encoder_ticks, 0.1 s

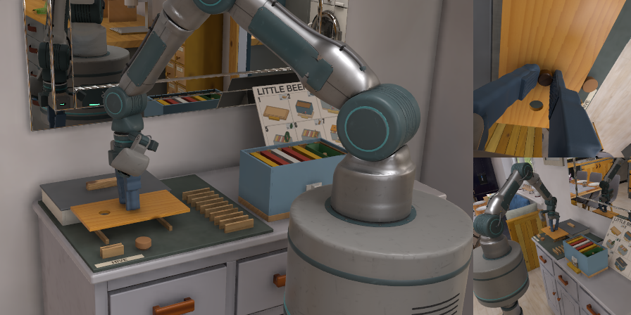R joints -28 52 91 3 42 -65, 540 284 78, -9 -1 -100, -100 -1 9, 21. Torso joints 306. Base. Camera -911 869 748, 81 -48 -33, -50 -86 3
1727,2641,3084,2084,2521,1312,21,306,0,0,2048

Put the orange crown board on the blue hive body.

1737,2599,3102,2081,2544,1305,13,306,0,0,2048
